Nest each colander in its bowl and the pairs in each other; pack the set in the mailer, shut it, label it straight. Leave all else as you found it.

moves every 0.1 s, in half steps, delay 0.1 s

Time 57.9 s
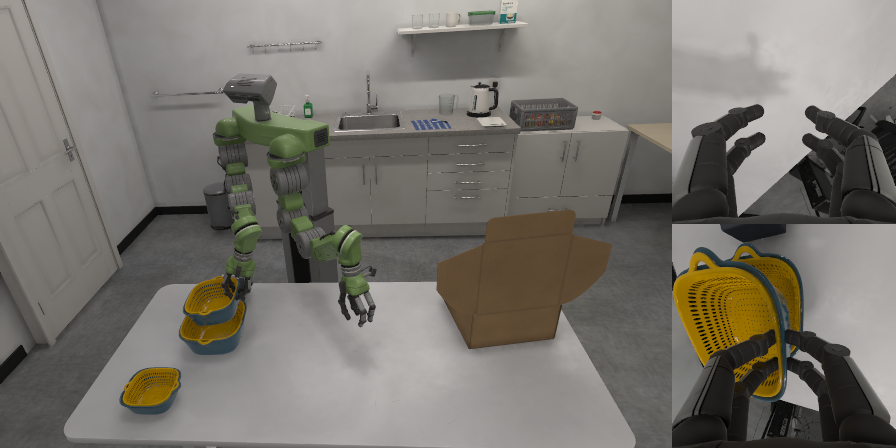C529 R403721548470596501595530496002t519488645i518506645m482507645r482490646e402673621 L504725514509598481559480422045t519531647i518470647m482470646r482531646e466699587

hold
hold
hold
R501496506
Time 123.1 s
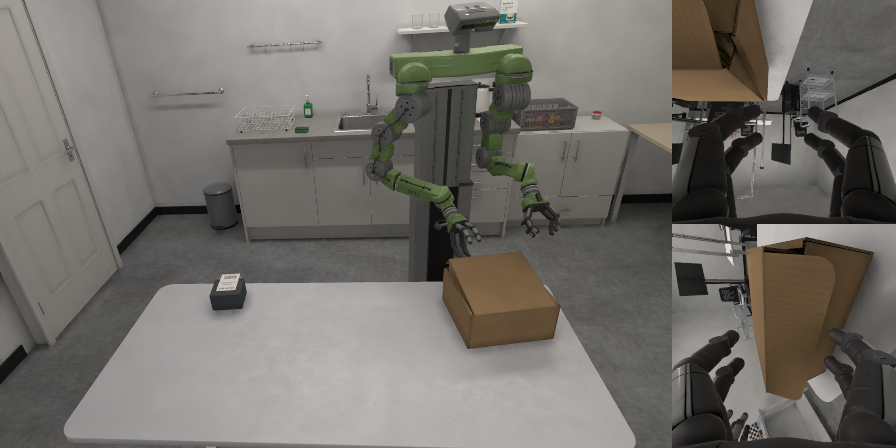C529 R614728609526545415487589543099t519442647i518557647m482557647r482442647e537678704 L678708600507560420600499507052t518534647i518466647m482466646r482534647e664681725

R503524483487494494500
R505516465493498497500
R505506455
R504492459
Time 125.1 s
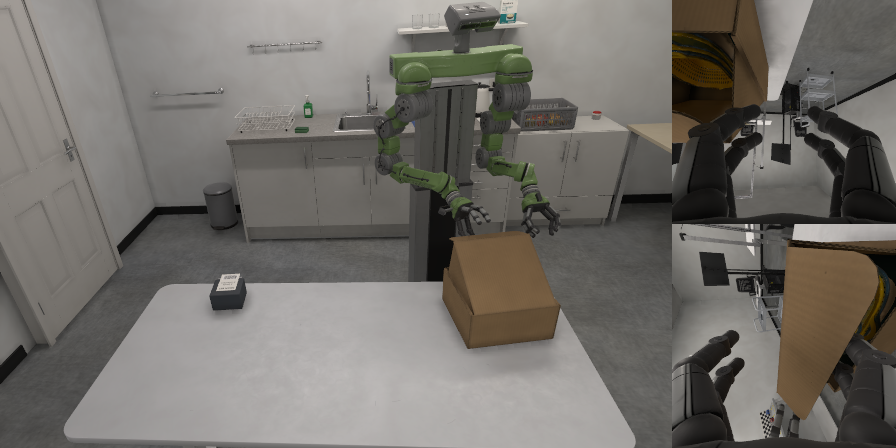C529 R616700594532539414486592537100t519442647i518558646m482557647r482442647e549674709 L678708600507560420600499508052t518534647i518466647m482466646r482534647e664681725

R502450477504500501500
R502452475507500503500
R504452473507500503500
R504454471507500503500
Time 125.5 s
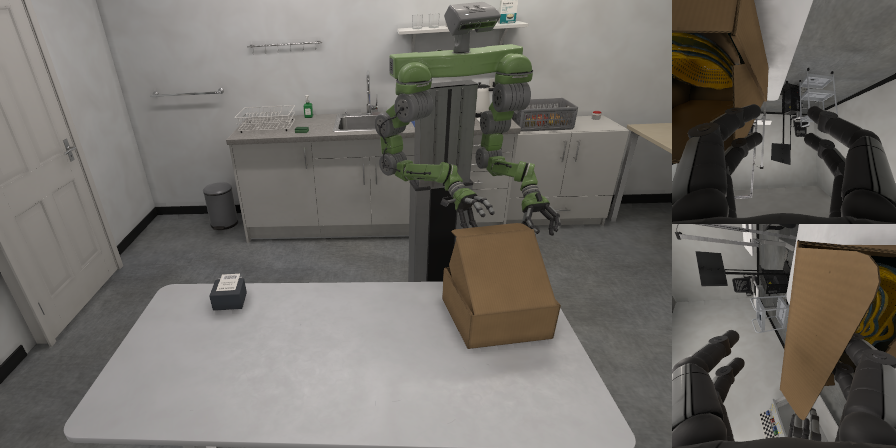C529 R617689589531543415485590540100t519442647i518558646m482557647r482442647e554673705 L678708600507560420600499508052t518534647i518466647m482466646r482534647e664681725

R504456471507500503500
R503456469507500503500
R505458467506500501500
R503462469506500501500
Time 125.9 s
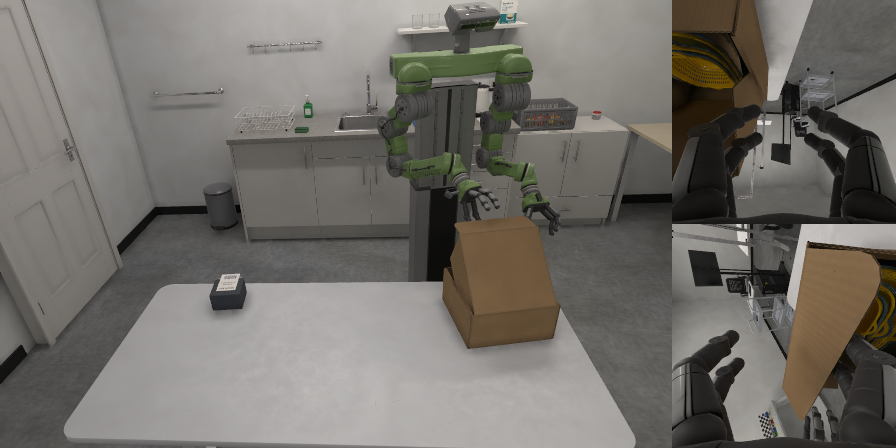C529 R617680583531548418483588545100t519442647i518558646m482557647r482442647e561673697 L678708600507560420600499508052t518534647i518466647m482466646r482534647e664681725

R502468473507500503500
R502482486
hold
hold
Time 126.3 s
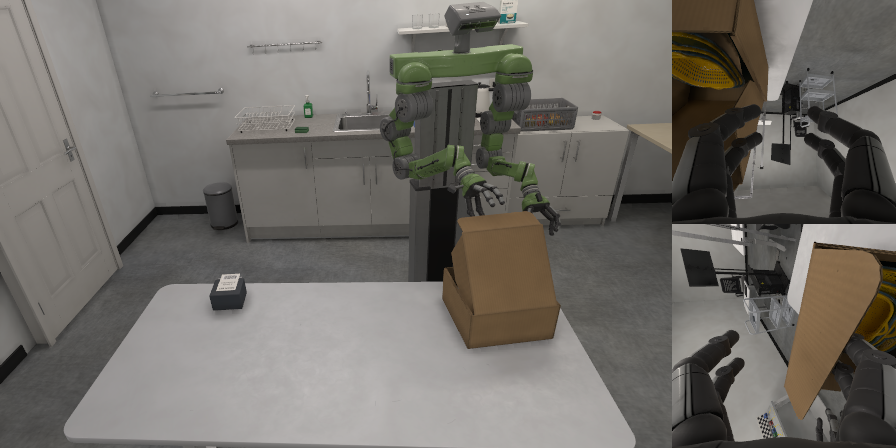C529 R618674577530552420482586548100t519442647i518558646m482557647r482442647e566672690 L679708600507560420600499508052t518534647i518466647m482466646r482534647e664681725

R498498502
hold
hold
R500500498 L500500498
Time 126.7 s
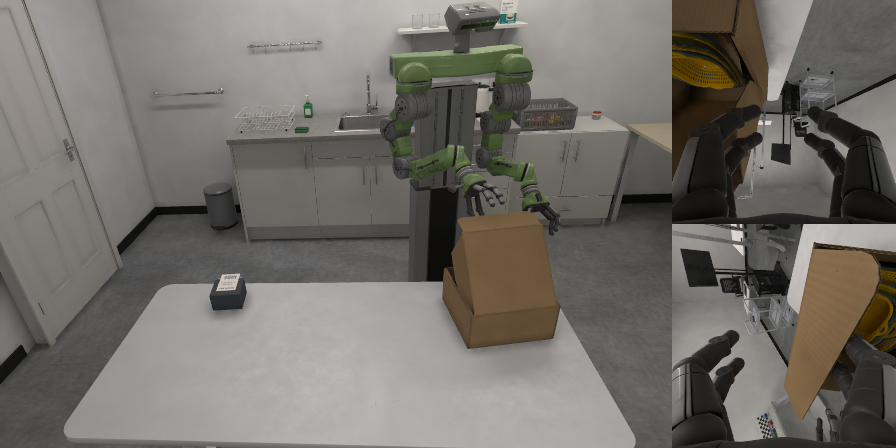C529 R618673577530551420482586548100t519442647i518558646m482557647r482442647e566672690 L678708600507560420600499508052t518534647i518466647m482466646r482534647e664681725

hold
hold
L500500500
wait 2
L477494496504500499500t500495500i500505500m500505500r500495500
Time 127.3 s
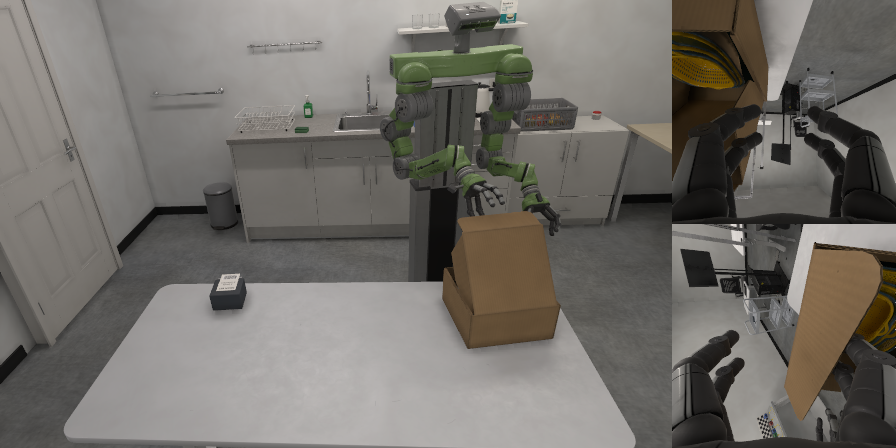C529 R618674577530552420482586548100t519442647i518558646m482557647r482442647e566672689 L679708599507560420600499507052t518534647i518466647m482466646r482534647e664681725

L453488487506500499500
L434482480508500501500t500495500i500505500r500495500
L426482477509500503500t500495500i500505500m500505500r500494500
L437492474508500501500t500495500i500505500m500505500r500494500
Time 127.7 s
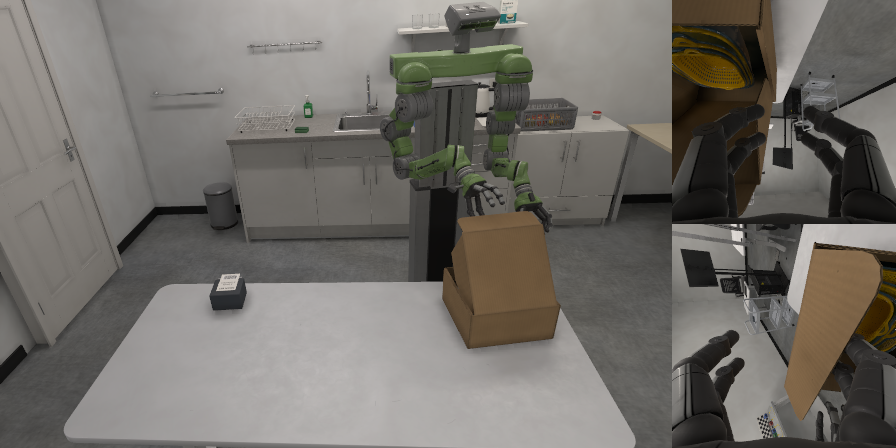C529 R618674577530551420482586548100t519442647i518558646m482557647r482442647e566672689 L668706596507564423600499508042t518529647i518471647m482470646r482529647e670683720

R500500500 L457504470t500495500i500505500r500494500
L479518469t500495500i500505500m500505500r500494500
L495526468t500495500i500505500m500505500r500494500
Ri500499501 L503530469t500495500i500505500r500494500
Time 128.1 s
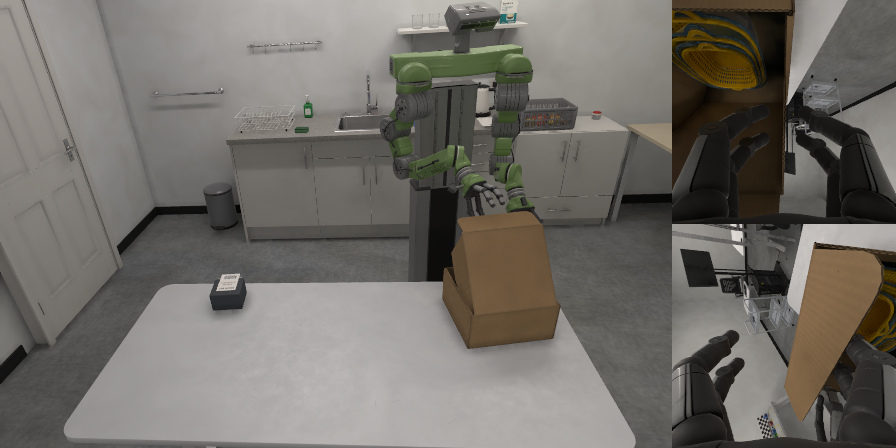C529 R618674577530552420482586548100t519442647i518558646m482557647r482442647e566672689 L660708590507566425600498508030t518523647i518476647m482476646r482522647e673685710

L503530469t500495500i500505500m500504500r500494500
L504526471t500495500i500505500m500504500r500494500
L502524473t500495500i500505500m500504500r500494500
Ri500498500 L502514486t500495500i500505500m500504500r500494500
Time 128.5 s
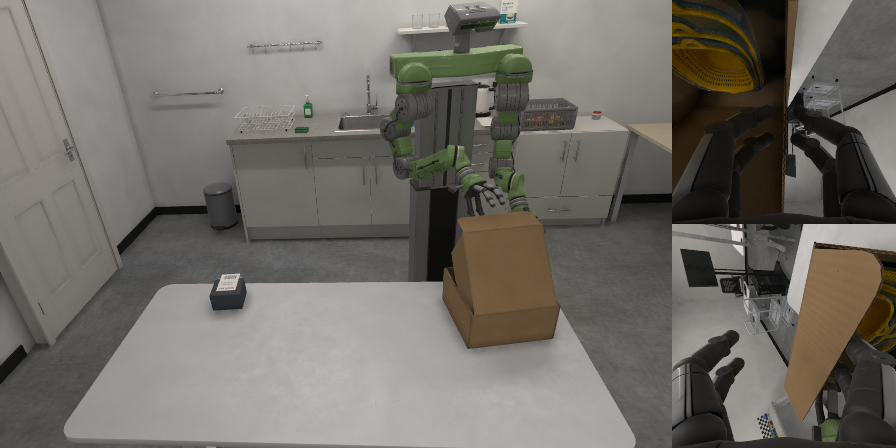C529 R618674577530552420482586548101t519442647i518559647m482557647r482442647e566672689 L661714583507566425600499508018t518516647i518482647m482481646r482515647e671687705

Lt500495500i500505500m500504500r500494500
L500500502t500495500i500505500m500504500r500494500
Lt500495500i500505500m500504500r500494499
Lt500495500i500505500m500504500r500494499
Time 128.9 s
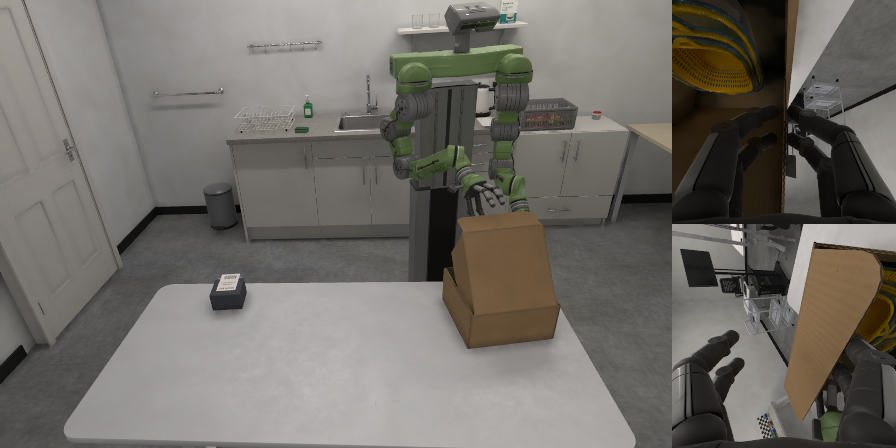C529 R618674577530552420482586548099t519442647i518558647m482557647r482442647e566672689 L661715581507566425600499508007t518510647i518487647m482485646r482509647e671687703

Lt500495500i500505500m500504500r500499499
Lt500496500i500505500m500505500
Lt500500499i500501499m500505500
R499498504500502500500t500503500i500500499m500498500r500502500 Lt500500499m500505500
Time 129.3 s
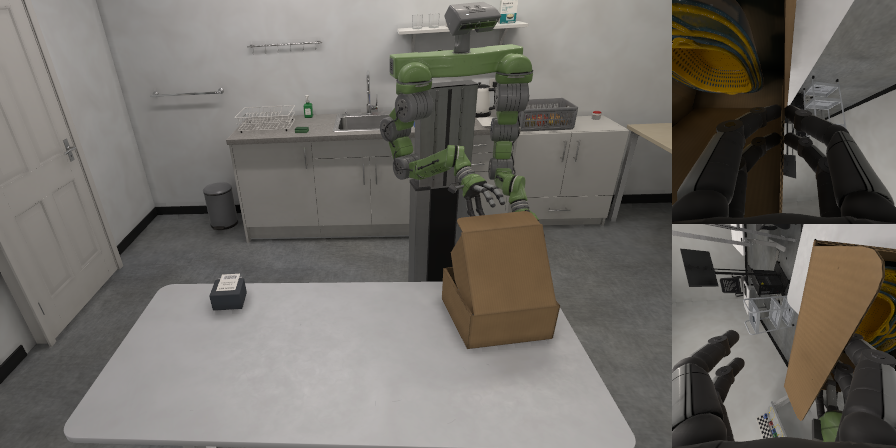C529 R618674577530552420482586548099t519442647i518557647m482557647r482442647e566672689 L661715581507566425600499508000t518507647i518490648m482490647r482508647e671687703

R497502521504502501500t500508500i500501500m500492500r500507500 Lt500497499i500504499m500501500r500498500
R496504541511504502500t500512500m500489500r500511500 L500498502t500490496i500513495m500509495r500489495
R496502551517506503500m500489500r500511500 Lt500484493i500521490m500517491r500481490
R496496549521508505500t500506500m500489500r500511500e497492494 Lt500481490i500526486m500523487r500476486
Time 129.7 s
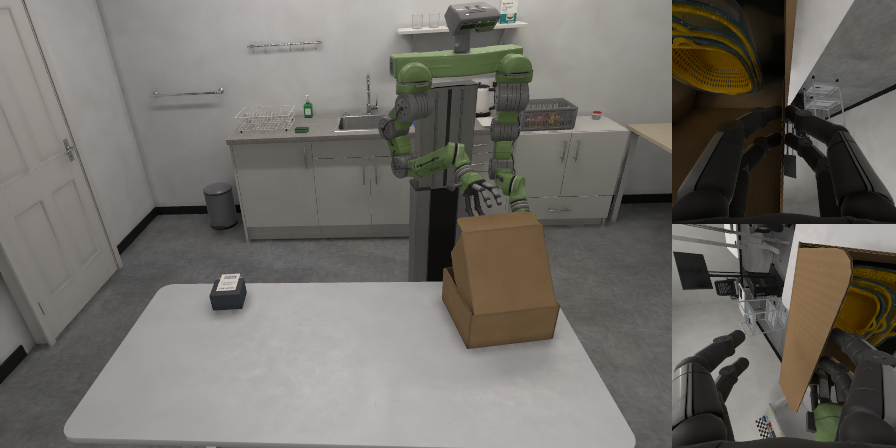C529 R617674582527556422482583553091t519451647i518558647m482549647r482450647e565672691 L661715581507566425600499508000t518506647i518492647m482492646r482507646e671687703

R496482529532510507500t500504500m500489500r500511500e525492454 Lr500477487
R498466502540512510500t500504500m500495500r500510500e552470419 Lr500478488e500498500
R501460482546514511500t500505500m500495500r500505500e565444399 Le500502500
R501466469550516510500t500506500m500496500r500504500e567434386 Lt500483491e500506500
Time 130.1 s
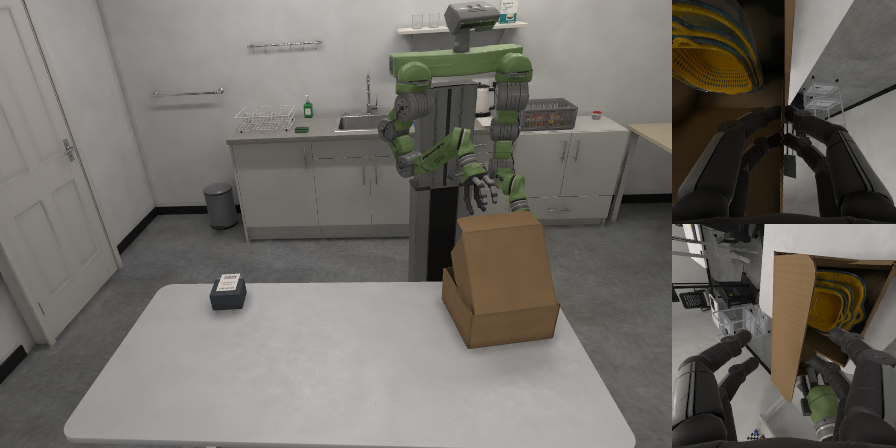C529 R616671587518575436483566573086t519457647i518559647m482539647r482462647e569668683 L661715582507566425600499508000t518505646i518492647m482492646r482506646e671687703

R504486447550516510500t500503500e566434378 Le500506500
R505510428546516509500t500504500m500498500
R503522433538514508500i500494500m500495499r500505499
R502524451529510505500t500509499i500485501m500487498r500513498
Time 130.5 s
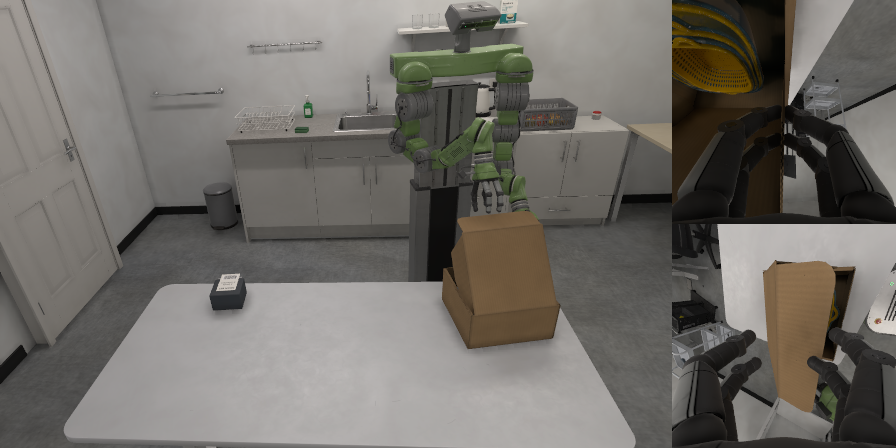C529 R617670575506593464489536593081t519462647i518559647m482536647r482464647e583654658 L661715581507566425600499508000t518505646i518492647m482492646r482506646e671688703

R501530478519504503500t500502500i500496500m500501500r500499500 L498498502500500500500
R497534496i500495500 L499498504
R497536507502500500500t500497500i500494499m500507501r500493501
R497534507i500489499
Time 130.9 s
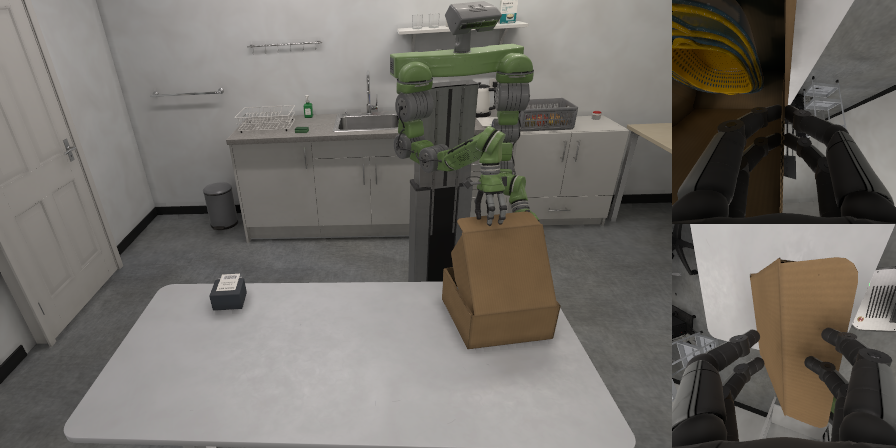C529 R617676570502597475491525596069t519465647i518550647m482534647r482466647e586649648 L661715581506566425600499508000t518505646i518492647m482492646r482506646e671688703

R498534502502500500500i500489500
R499536496504500501500t500504499i500496500m500495499r500505499
R501534492504500501500t500500501i500494500m500501500r500499500
R500534490504500499500t500499500r500499500
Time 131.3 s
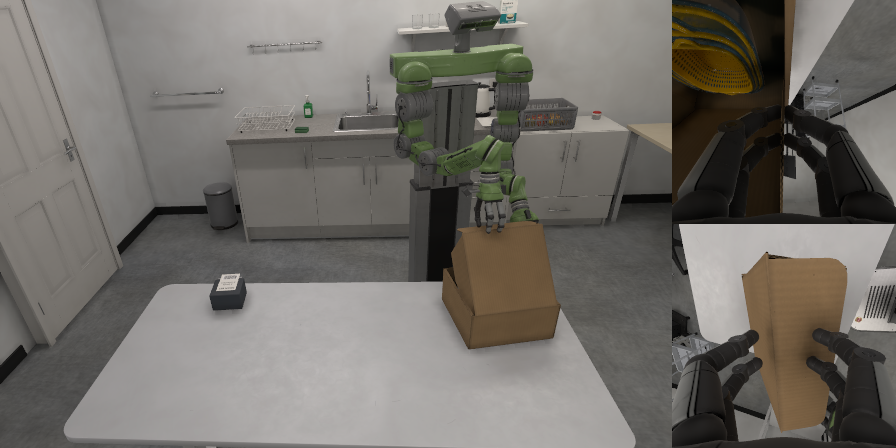C529 R617684570502598478491522597058t519466646i518540647m482535646r482466646e586653648 L661715581507566425600499508000t518505646i518492647m482492646r482506646e670688703

R500532486504500499500
R501530482
R501526478m500501501
R500524476
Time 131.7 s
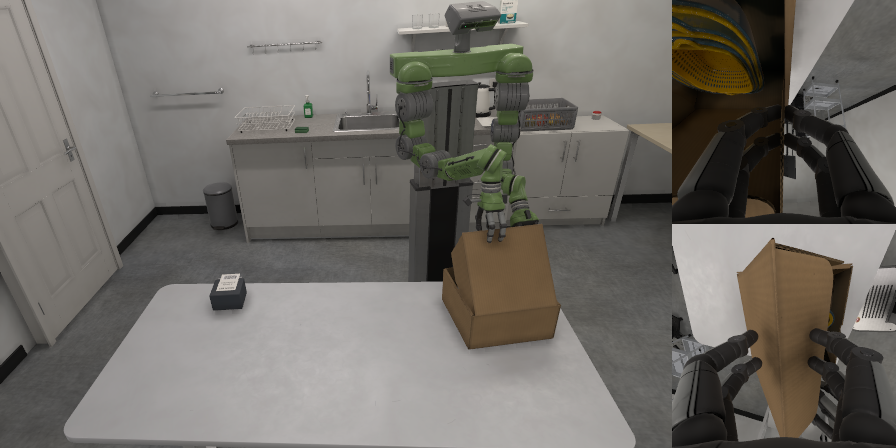C529 R618690567502598481491519598057t519464646i518537646m482537646r482464647e587654645 L661716581507566425600499508000t518505646i518492647m482492646r482506646e671688703

R502520471
R502516473496500501500
R499508492500500500500i500498501m500498500
R496500513508500501500i500497501m500496500
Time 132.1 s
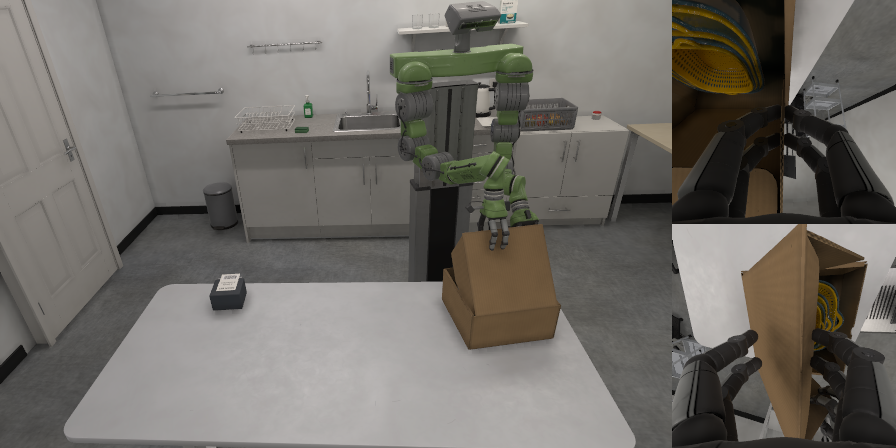C529 R618694562502598482491518598058t519464646i518538646m482539647r482464647e588655641 L661715581507566425600499508000t518505646i518492647m482492646r482506646e670688703

R496492523512500502500i500496501
R497490521510500500500m500496500
R498492512506500501500m500496500
Rm500496499
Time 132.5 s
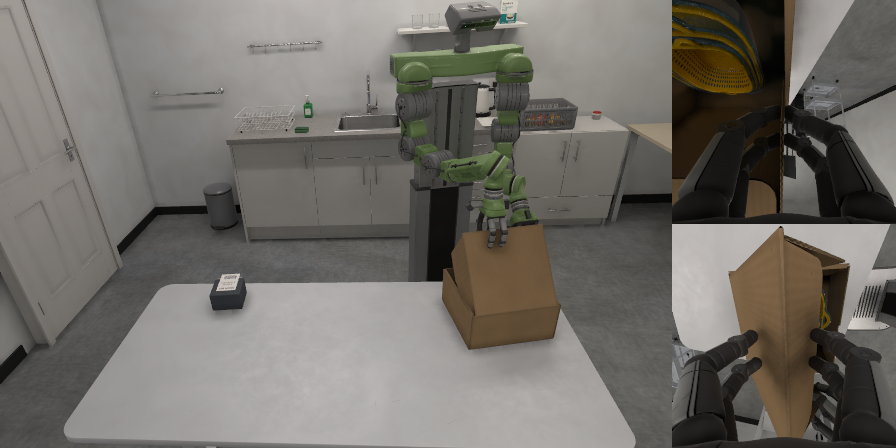C529 R618693565501599489491511599057t519464646i518537647m482537647r482464647e588653640 L661715581507566425600499508000t518505646i518492647m482492646r482506646e670688703

R500496502500500500500i500497499m500496499
hold
Rm500496499 Lt500487493i500519490m500517491r500483491
Ri500497499m500496500 L499498504t500495498i500507497m500506497r500494497
L499496506t500501500i500499500m500499500r500501500
Rm500496500 L499496506t500501500i500499500m500499500r500501500
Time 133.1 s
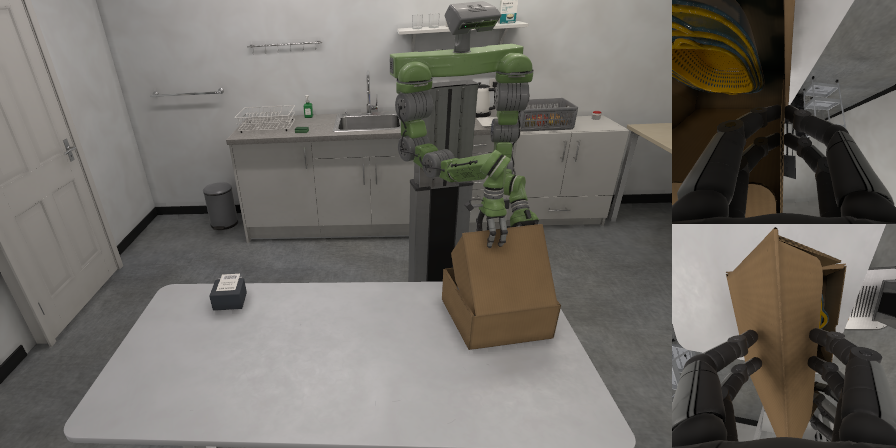C529 R618692566501599490491510599056t519464646i518536646m482536647r482464647e588652640 L661715581507566425600499508000t518506647i518491647m482491646r482507646e671688703

L499496508t500502500i500499500m500499500r500502500
L498492512t500502500i500499500m500498500r500502500
Ri500498500 L497484519t500507500i500495500m500495500r500505500
L497470531t500512500i500490499m500488500r500511500
